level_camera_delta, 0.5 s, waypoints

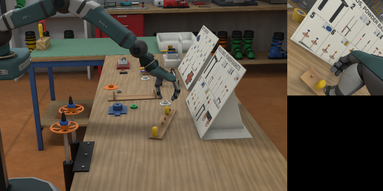R 86 543 1529, 0 100 0, 98 0 -19, 37, tips 15 21 124, 24 72 125, 6 73 125. Base. Camera 631, -1 33 94, 100 2 0

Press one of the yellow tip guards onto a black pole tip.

R500555501500500499501t500500500i500500500m500500500 B500500500
